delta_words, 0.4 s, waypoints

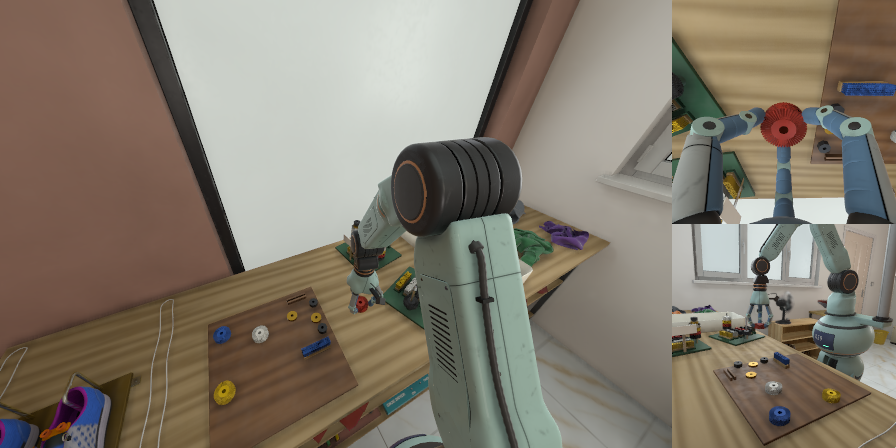R 79 632 447, -1 100 -1, -100 -1 7, 48, tips 0 -32 146, 28 16 146, -27 15 146. Base. Camera 780, 0 58 81, 100 0 0

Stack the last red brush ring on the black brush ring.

R right 143 up 30 away 48 tipaway 0 close 15t500508498i488495496m511495496 B500500500
